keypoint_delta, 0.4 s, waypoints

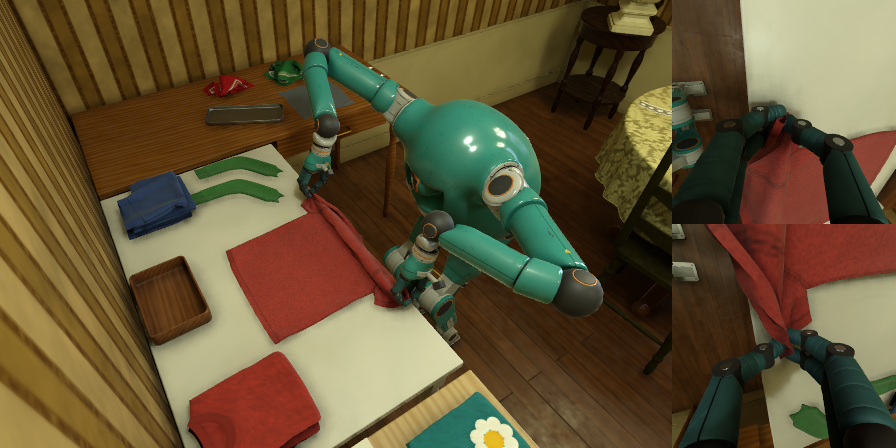R -90 925 1074, -25 96 -14, -81 -29 -51, 0, tips 0 -7 144, 12 7 146, -12 7 146. L 161 921 653, -26 95 -16, -81 -30 -50, 0, tips 0 5 144, 12 -6 146, -12 -7 146. Base. Camera 958, 0 71 71, 100 1 0

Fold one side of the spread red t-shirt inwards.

R499499500536513522466489478t500477501i500521500m500522501 L500500500466487479534513521t500525501i500476501m500478500 B500500500
